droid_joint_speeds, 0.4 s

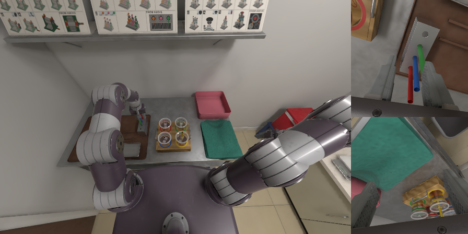R joints 66 24 21 100 23 50 -141, 262 -471 307, 19 31 -93, -85 53 1, 94. L joints 5 35 34 70 0 37 4, 531 228 234, 7 1 -100, -15 99 0, 38. Torso joints 902. Base. Camera 16 -4 929, 59 -2 -81, -4 -100 0

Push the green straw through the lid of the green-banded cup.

[0.00, 0.00, 0.00, 0.00, 0.00, 0.00, 0.00, 0.00, 0.11, 0.10, -0.06, -0.12, 0.01, 0.05, -0.12, 0.59, 0.000, 0.000, 0.000, 0.000]
